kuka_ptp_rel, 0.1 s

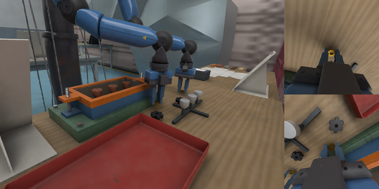R joints -30 23 58 0 -81 61, 498 22 48, -1 -1 -100, -52 -85 1, 23. L joints 11 15 65 0 -80 84, 511 296 25, 0 0 -100, 100 9 0, 23. Torso joints 816. Base. Camera 754 -464 279, -52 78 -36, 82 57 5

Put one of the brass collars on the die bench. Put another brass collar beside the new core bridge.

R: PTP_REL {A1 -0.22, A2 2.20, A3 -5.62, A4 0.08, A5 3.48, A6 1.32}
R: GRIP(0.0)
L: PTP_REL {A1 0.08, A2 0.24, A3 -1.02, A4 0.00, A5 0.77, A6 -0.08}
L: GRIP(0.0)
